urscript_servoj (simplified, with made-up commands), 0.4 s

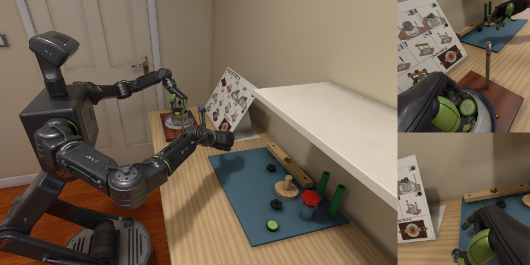R joints 83 49 -84 95 63 -36 91, 625 -127 113, 20 74 -64, 96 -27 -1, 26, tips 15 18 124, 15 74 125, 6 43 74, -10 40 66, -22 39 59. L joints 57 56 -39 98 94 -75 12, 492 220 97, -22 -37 -90, -87 49 1, 21, tips 15 -20 124, 15 -69 125, 6 -44 72, -10 -41 64, -21 -39 58. Torso joints 348. Base. Camera 331 -929 637, 20 84 -50, 97 -24 -1
right: servoj([1.4515, 0.8629, -1.4595, 1.6597, 1.1000, -0.6200, 1.5809])
right: rq_move(187)
right: set_thumb([0.015, 0.018, 0.124])
right: set_index([0.015, 0.074, 0.125])
right: set_middle([0.006, 0.043, 0.074])
right: set_ring([-0.010, 0.040, 0.066])
right: set_little([-0.022, 0.039, 0.059])
left: servoj([0.9903, 0.9804, -0.6805, 1.7147, 1.6414, -1.3070, 0.2013])
left: rq_move(198)
left: set_thumb([0.015, -0.020, 0.124])
left: set_index([0.015, -0.069, 0.125])
left: set_middle([0.006, -0.044, 0.072])
left: set_ring([-0.010, -0.041, 0.064])
left: set_little([-0.021, -0.039, 0.058])
set_torso([0.348])
set_base([0.000, 0.000, 0.0000])

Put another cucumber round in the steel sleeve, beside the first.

right: set_thumb([0.015, 0.019, 0.124])
right: set_middle([0.006, 0.044, 0.074])
right: set_little([-0.021, 0.039, 0.059])
left: servoj([0.9930, 0.9787, -0.6807, 1.7135, 1.6413, -1.3090, 0.2025])
left: rq_move(189)
left: set_thumb([0.015, -0.017, 0.124])
left: set_index([0.015, -0.072, 0.126])
set_base([0.000, 0.000, 0.0001])
